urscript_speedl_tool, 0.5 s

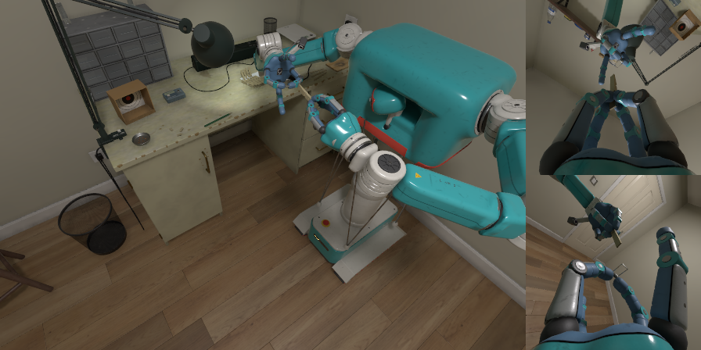R 63 398 620, 20 2 -98, -98 -9 -20, 5, tips 0 -10 112, 76 0 122, 0 9 111, -76 0 122. L 118 376 521, -50 -13 85, -18 98 4, 3, tips 0 8 122, 5 0 123, 0 -9 123, -5 0 123. Camera 1540, 0 77 64, 100 -1 0

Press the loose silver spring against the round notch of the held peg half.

speedl(in_tool([0.014, -0.008, 0.046, 0.01, 0.02, -0.08]), a=5) # right
rq_move(255) # right
set_thumb([0.000, 0.000, 0.000]) # right
set_index([0.000, 0.000, 0.000]) # right
set_middle([0.000, 0.000, 0.000]) # right
set_ring([0.000, 0.000, 0.000]) # right
speedl(in_tool([0.000, 0.000, 0.000, 0.00, 0.00, 0.00]), a=5) # left
rq_move(255) # left
set_thumb([0.000, 0.000, 0.000]) # left
set_index([0.000, 0.000, 0.000]) # left
set_middle([0.000, 0.000, 0.002]) # left
set_ring([0.000, 0.000, 0.000]) # left
